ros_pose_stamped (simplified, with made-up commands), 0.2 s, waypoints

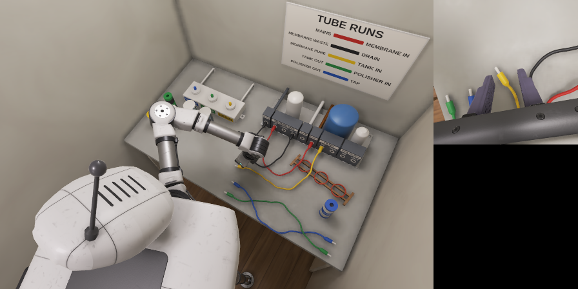R 592 -121 904, 18 37 -91, 88 -47 -1, 37. Base. Camera 105 -271 1993, 43 22 -87, 20 -97 -15
pose: {position: {x: 0.5920, y: -0.1210, z: 0.9038}, orientation: {x: -0.839, y: -0.502, z: -0.178, w: 0.114}}
gripper: {position: 0.0369}
base: {forward: 0.0000, left: 0.0000, turn_left: 0.000}

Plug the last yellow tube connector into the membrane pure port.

pose: {position: {x: 0.5812, y: -0.1181, z: 0.8538}, orientation: {x: -0.847, y: -0.488, z: -0.181, w: 0.107}}
base: {forward: -0.0001, left: 0.0001, turn_left: 0.000}
